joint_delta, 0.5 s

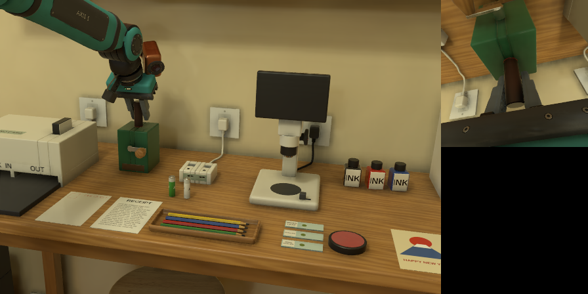R joints 6 14 96 5 40 -10, 888 -80 138, 50 0 -87, 0 100 0, 22. Camera -247 -532 455, 93 20 -32, 21 -98 2

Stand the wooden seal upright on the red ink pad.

R500494490499516502478
